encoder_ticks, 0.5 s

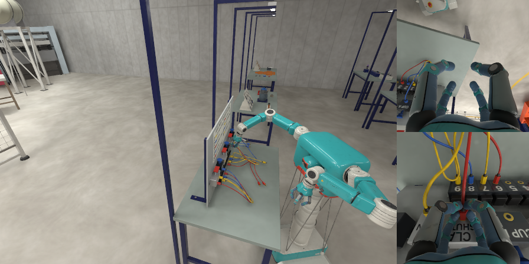R joints 78 85 -89 88 89 -63 4, 511 -522 208, 25 -13 -96, 93 32 20, 13, tips 0 -9 122, 10 0 122, 0 17 122, -16 0 123. L joints 85 82 -64 131 98 -84 13, 374 269 320, 20 -5 -98, -54 83 -16, 44, tips 0 28 123, 29 0 123, 0 -29 123, -29 0 123. Torso joints 483. Base. Camera 1036 989 1230, -11 -87 -48, -99 13 -2
2935,3009,1040,3049,3066,1335,2099,13,0,-9,122,10,0,122,0,17,122,-16,0,123,3014,2977,1317,3534,3167,1090,2195,44,0,28,123,29,0,123,0,-29,123,-29,0,123,483,0,0,2048

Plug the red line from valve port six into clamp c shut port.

2933,3029,1042,3089,3044,1343,2129,0,0,17,100,-27,0,86,0,-22,88,25,0,87,3013,2978,1317,3534,3167,1090,2194,44,0,29,123,29,0,123,0,-29,123,-29,0,123,483,0,0,2048
